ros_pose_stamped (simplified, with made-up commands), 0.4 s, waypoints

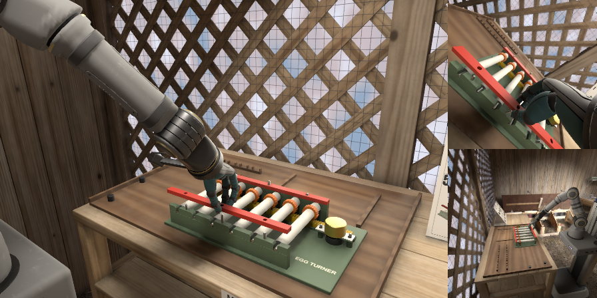R 453 -181 965, 5 0 -100, 100 2 5, 12, tips 13 27 105, 18 52 105, 3 52 105. Base. Camera -17 -562 1300, 74 58 -34, 61 -79 -4
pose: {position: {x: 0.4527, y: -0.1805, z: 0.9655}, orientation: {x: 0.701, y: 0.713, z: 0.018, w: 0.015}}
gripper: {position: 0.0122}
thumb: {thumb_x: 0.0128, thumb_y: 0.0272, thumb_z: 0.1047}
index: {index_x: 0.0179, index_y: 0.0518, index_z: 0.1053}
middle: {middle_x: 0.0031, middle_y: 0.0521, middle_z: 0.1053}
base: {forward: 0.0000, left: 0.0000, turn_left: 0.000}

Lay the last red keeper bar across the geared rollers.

pose: {position: {x: 0.4532, y: -0.1806, z: 0.9628}, orientation: {x: 0.701, y: 0.713, z: 0.018, w: 0.016}}
gripper: {position: 0.0000}
thumb: {thumb_x: 0.0118, thumb_y: 0.0342, thumb_z: 0.1027}
index: {index_x: 0.0172, index_y: 0.0478, index_z: 0.1037}
middle: {middle_x: 0.0033, middle_y: 0.0499, middle_z: 0.1040}
